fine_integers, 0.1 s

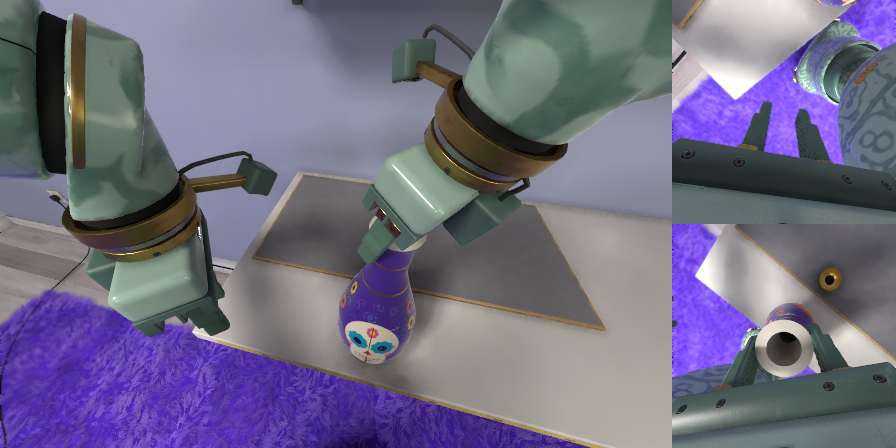R 355 -88 276, 29 18 -94, 52 -86 0, 57. L 326 110 218, -1 0 -100, -94 -34 1, 30. Base. Camera 191 -9 462, 71 -8 -70, -11 -99 0
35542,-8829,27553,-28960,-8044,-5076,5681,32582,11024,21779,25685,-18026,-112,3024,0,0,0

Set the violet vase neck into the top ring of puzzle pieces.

35607,-8829,27551,-28964,-8039,-5059,8994,32588,11032,21772,25684,-18027,-112,3024,3,-10,5
